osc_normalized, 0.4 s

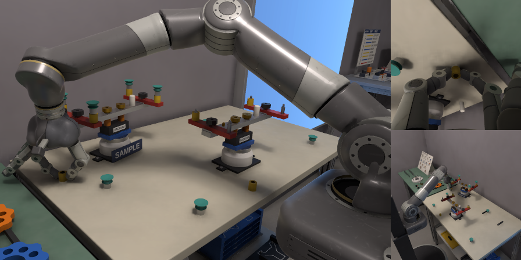R 668 330 26, 20 -15 -97, 73 68 5, 15, tips 0 -20 175, 30 121 160, 0 18 177, -30 121 160. Base. Camera -74 634 428, 64 -68 -34, -71 -70 6

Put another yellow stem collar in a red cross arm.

[-0.035, 0.023, 0.168, 0.000, 0.000, 0.000, 1.00, 0.000, 0.009, -0.005, 0.000, -0.059, 0.036, 0.000, 0.000, 0.000, 0.000, -0.058, 0.036, 0.000, 0.000, 0.000]
